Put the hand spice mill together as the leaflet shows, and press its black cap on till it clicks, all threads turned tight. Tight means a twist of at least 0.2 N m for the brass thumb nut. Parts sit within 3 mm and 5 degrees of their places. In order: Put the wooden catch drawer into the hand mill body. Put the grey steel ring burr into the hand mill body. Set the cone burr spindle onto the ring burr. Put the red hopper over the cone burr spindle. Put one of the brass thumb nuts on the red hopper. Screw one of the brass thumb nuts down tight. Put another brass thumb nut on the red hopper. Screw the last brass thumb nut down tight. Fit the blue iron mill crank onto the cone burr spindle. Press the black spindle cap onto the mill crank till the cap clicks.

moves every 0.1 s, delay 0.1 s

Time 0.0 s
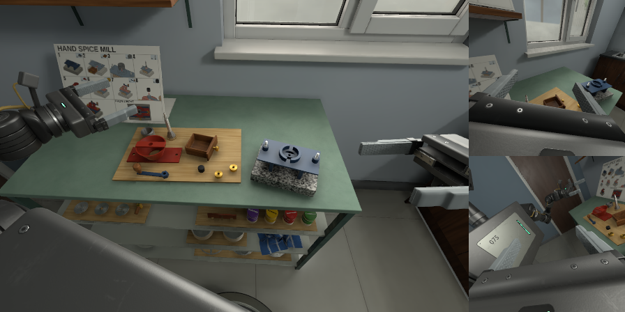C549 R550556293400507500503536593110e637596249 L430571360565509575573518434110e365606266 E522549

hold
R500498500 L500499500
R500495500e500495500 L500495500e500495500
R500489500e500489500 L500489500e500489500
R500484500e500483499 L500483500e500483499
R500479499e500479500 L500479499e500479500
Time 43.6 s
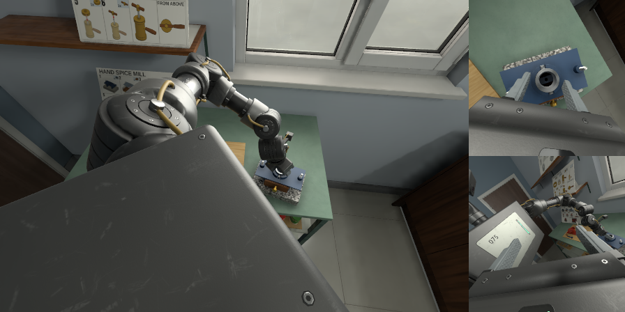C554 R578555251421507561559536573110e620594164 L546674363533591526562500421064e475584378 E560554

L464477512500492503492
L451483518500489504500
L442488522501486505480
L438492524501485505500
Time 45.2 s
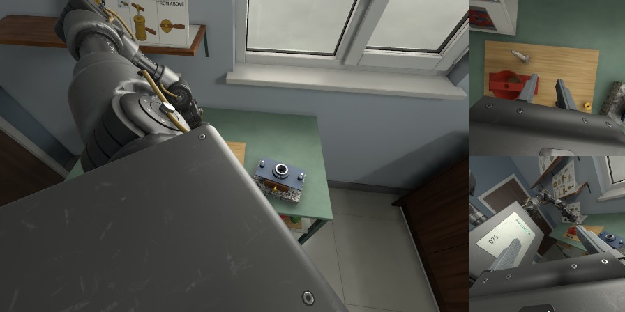C554 R578555251421507561559536573110e621594164 L459664395500592539598508482038e421550370 E560554

L452507520502492493500
L466508516502495495500
L480510511
L493508507501499499500
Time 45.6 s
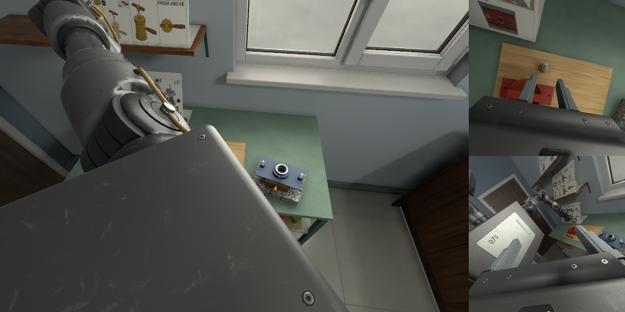C554 R578555251421507561559536573110e621594164 L442667403503591542600500492038e416545367 E560554

L498506504
hold
L500501500
hold
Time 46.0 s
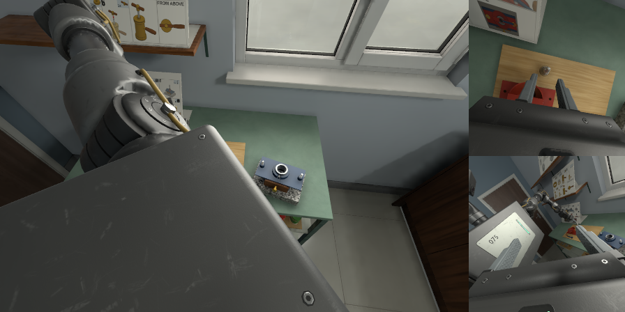C554 R578555251421507561559536573110e621594164 L441670404503591542600500492038e417546367 E560554

hold
hold
L500504502
L500508504
L501515506
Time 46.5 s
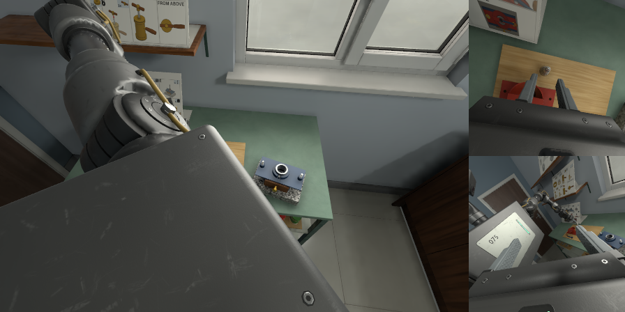C554 R578555251421507561559536573110e621594164 L441670404503591542600500492038e417547368 E560554

L501521509
L502525510
L501525511
L502522510
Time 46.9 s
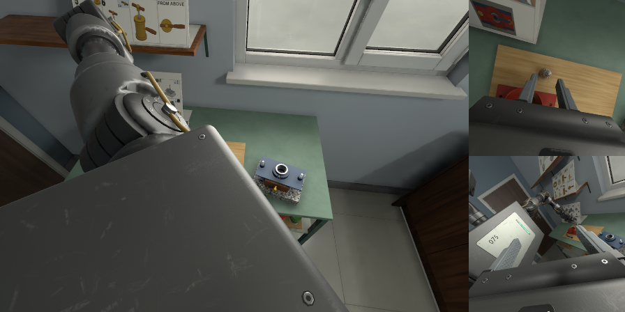C554 R578555251421507561559536573110e621594164 L441677407503591542600500492038e422553371 E560554

L501519508
L501513505
L500508503
hold
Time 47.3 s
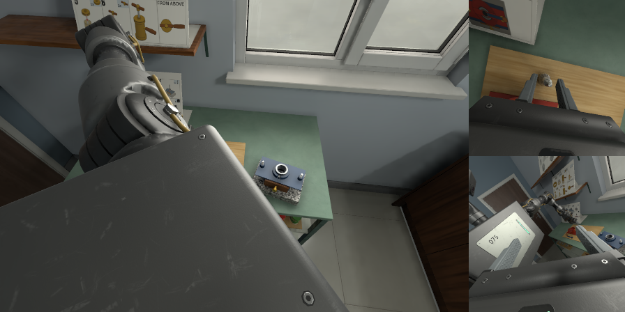C554 R578555251421507561559536573110e621594164 L442685411503591542600500492038e426560373 E560554

hold
L500500500
L500500500500500500462
hold
hold
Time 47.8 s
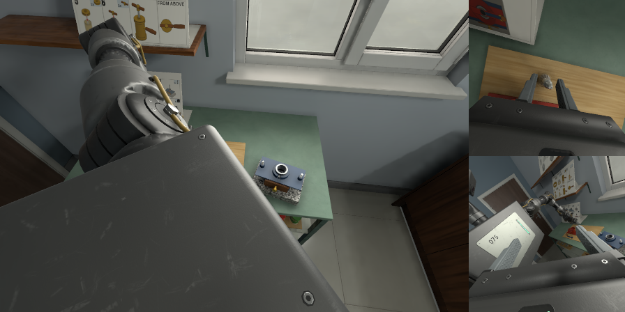C554 R578555251421507561559536573110e621594164 L442686411503591542600500492038e427561373 E560554

hold
hold
hold
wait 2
L500495500
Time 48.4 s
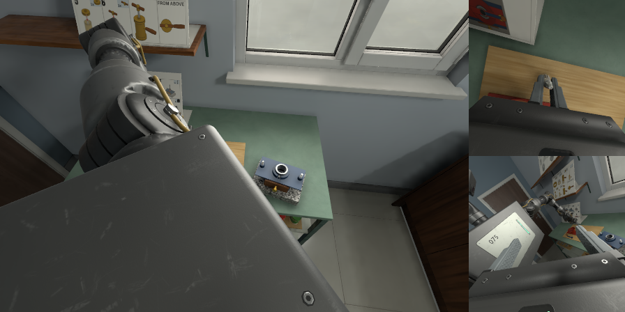C554 R578555251421507561559536573110e621594164 L442686411503591542600500492013e427561373 E560554

L501490499
L505482498500502500500
L513476494500504500500
L527473488500509500500
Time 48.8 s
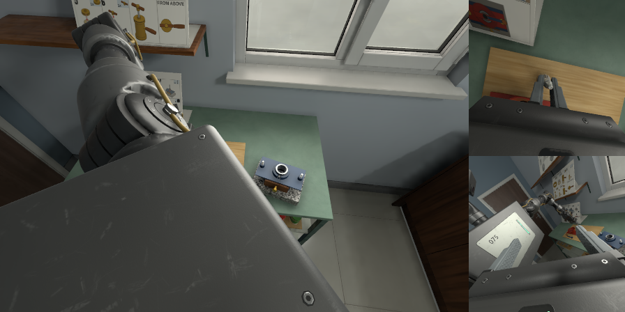C554 R578555251421507561559536573110e621594163 L443682410504591542600500491013e425558372 E560554

L540473482500513500500
L550475478500517500500
L554477477500519500500
L555479476500521499500
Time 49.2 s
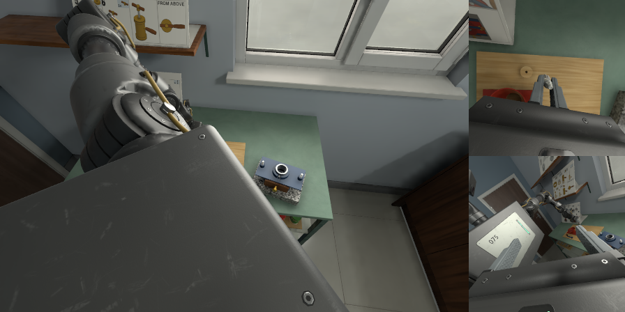C554 R578555251421507561559536573110e621594164 L459672404511591541596501473013e422552371 E560554

L554479476500521499500
L555480475500522499500
L556480475500521500500
L558481473500522500500
